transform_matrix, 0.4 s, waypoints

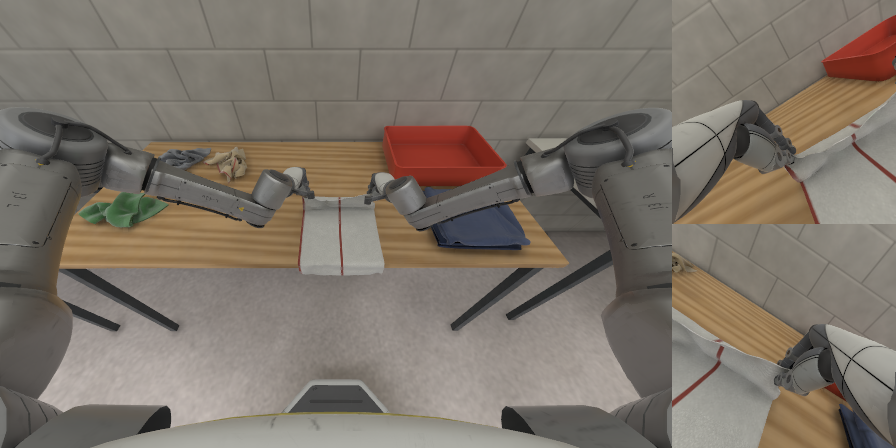R 725 -126 90, 31 12 -94, 95 5 31, 0, tips 18 48 134, 26 57 137, 8 52 136, -11 51 131. L 722 107 113, 31 -13 -94, -95 5 -31, 0, tips 17 -44 135, 25 -54 136, 4 -50 135, -12 -51 131. Base. Head 0 49. Camera 135 0 622, 66 0 -75, 0 -100 0
right matrix: -0.088 0.948 0.306 0.725 0.991 0.053 0.123 -0.126 0.100 0.314 -0.944 0.090; gripper: 0.000; thumb: 0.018 0.048 0.134; index: 0.026 0.057 0.137; middle: 0.008 0.052 0.136; ring: -0.011 0.051 0.131
left matrix: -0.088 -0.948 0.307 0.722 -0.991 0.051 -0.127 0.107 0.104 -0.315 -0.943 0.113; gripper: 0.000; thumb: 0.017 -0.044 0.135; index: 0.025 -0.054 0.136; middle: 0.004 -0.050 0.135; ring: -0.012 -0.051 0.131
base: 0.000 0.000 0.000
head: 0.001 0.848

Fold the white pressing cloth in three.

right matrix: -0.088 0.927 0.365 0.701 0.991 0.044 0.127 -0.127 0.102 0.373 -0.922 0.085; thumb: 0.022 0.081 0.116; index: 0.019 0.034 0.126; middle: 0.005 0.040 0.129; ring: -0.011 0.052 0.131
left matrix: -0.087 -0.928 0.363 0.690 -0.990 0.042 -0.131 0.107 0.107 -0.371 -0.923 0.106; thumb: 0.022 -0.080 0.116; index: 0.019 -0.033 0.126; middle: 0.005 -0.041 0.130; ring: -0.012 -0.052 0.131
